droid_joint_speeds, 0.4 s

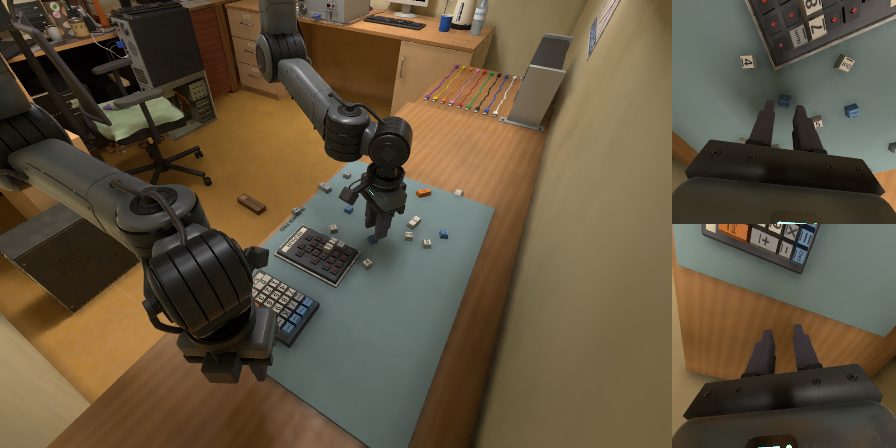R joints -14 2 -1 108 19 -94 43, 348 -271 100, 0 0 -100, 87 49 0, 28. L joints -4 -1 -29 90 46 -86 40, 363 107 51, -1 -1 -100, -84 54 0, 28. Torso joints 627. Base. Camera 526 -348 537, -35 61 -71, 85 52 2

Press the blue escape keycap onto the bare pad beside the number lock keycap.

[0.00, 0.00, 0.00, 0.00, 0.00, 0.00, 0.00, 0.70, 0.00, -0.01, 0.01, -0.02, -0.01, 0.02, 0.01, 0.70, 0.001, 0.000, 0.000, 0.000]
